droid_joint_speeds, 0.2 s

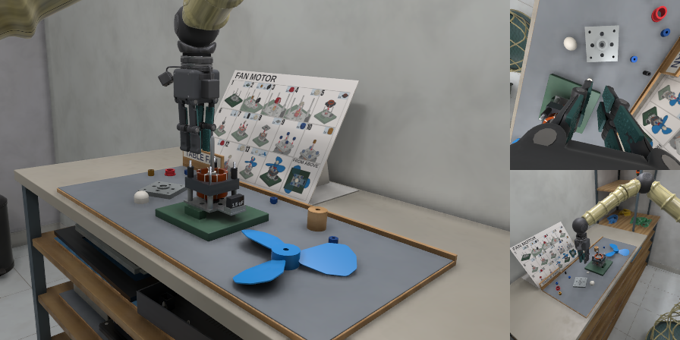R joints 124 24 53 94 -58 -70 -29, 782 -65 136, -1 0 -100, 99 -13 0, 21. Torso joints 517. Camera 52 -647 326, 83 50 -26, 52 -85 3

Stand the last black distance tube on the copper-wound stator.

[-0.33, -0.27, 0.09, -0.58, -0.01, -0.06, -0.57, 0.82, 0.003]
